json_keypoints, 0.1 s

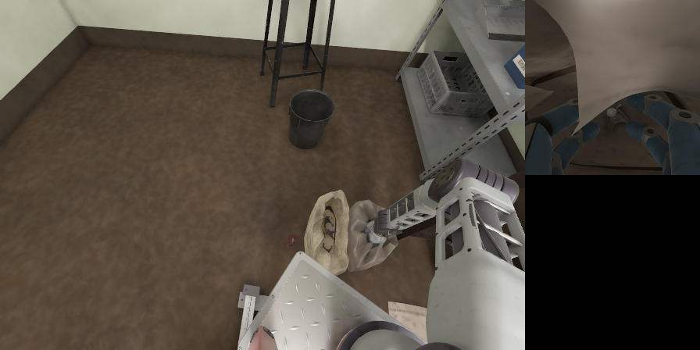R 793 -33 50, 9 -12 -99, -82 -58 -1, 30, tips 18 -23 147, 18 23 147, -18 23 146, -18 -23 146. Base. Camera 296 229 1089, 39 29 -87, 60 -80 0
{"arm": {"points": [782.2, -18.5, 168.3, 813.4, -18.1, 49.8, 772.8, -46.9, 49.5], "thumb": [18.4, -22.8, 146.9], "index": [18.4, 23.0, 147.0], "middle": [-18.4, 23.0, 146.4], "ring": [-18.4, -23.5, 146.4]}, "base": [0.0, 0.0, 0.000]}

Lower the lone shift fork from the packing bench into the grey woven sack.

{"arm": {"points": [783.5, -18.6, 190.3, 814.7, -18.4, 71.8, 774.3, -47.1, 71.5], "thumb": [18.4, -22.1, 146.9], "index": [18.4, 22.3, 147.0], "middle": [-18.4, 23.4, 146.4], "ring": [-18.4, -22.9, 146.4]}}
